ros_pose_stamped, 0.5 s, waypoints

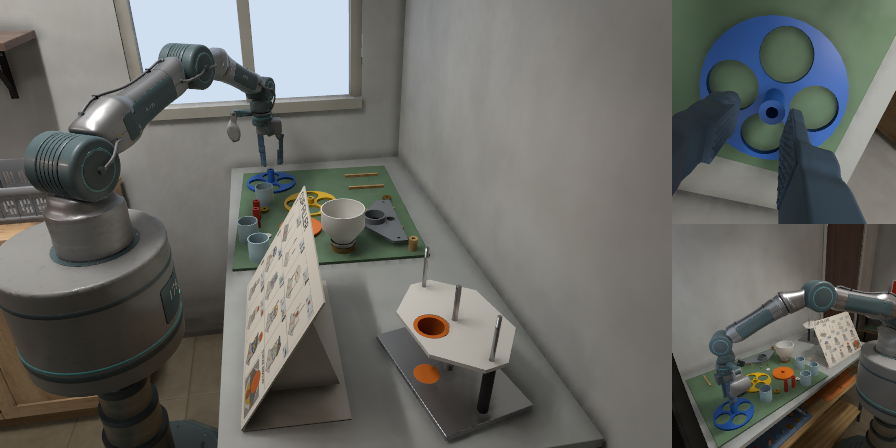R 392 655 91, 0 0 -100, -100 0 0, 36. Base. Camera 404 -948 733, 12 86 -49, 99 -15 -1
pose: {position: {x: 0.3915, y: 0.6547, z: 0.0908}, orientation: {x: 0.705, y: -0.709, z: 0.000, w: 0.001}}
gripper: {position: 0.0359}
base: {forward: 0.0000, left: 0.0000, turn_left: 0.000}

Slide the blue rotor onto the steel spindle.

pose: {position: {x: 0.3913, y: 0.6545, z: 0.0448}, orientation: {x: 0.706, y: -0.709, z: 0.000, w: 0.001}}
base: {forward: 0.0001, left: -0.0002, turn_left: 0.000}
